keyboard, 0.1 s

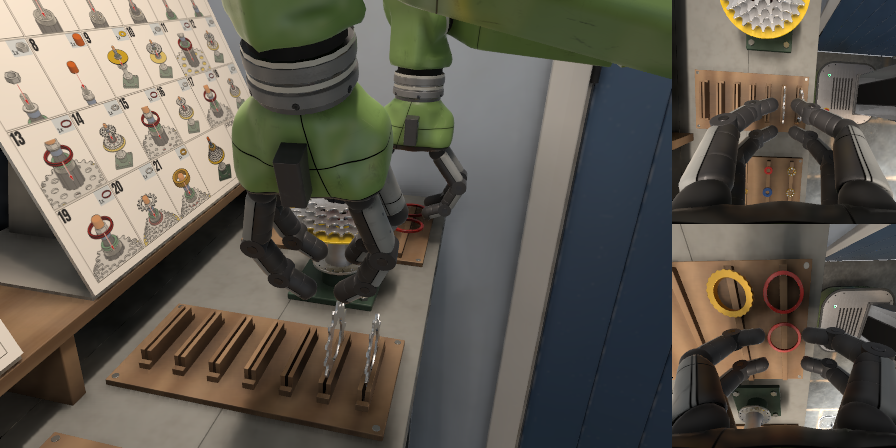R 99 273 651, -1 100 0, 97 1 -24, 35, tips 18 -26 130, 18 26 130, -18 26 131, -18 -26 131. L -1 190 351, 10 93 35, 98 -3 -22, 13, tips 19 15 146, 18 -14 146, -18 -15 146, -18 14 146. Base. Camera 300, 1 41 91, 100 -2 0

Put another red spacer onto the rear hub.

L> d1 f9 s1 x1
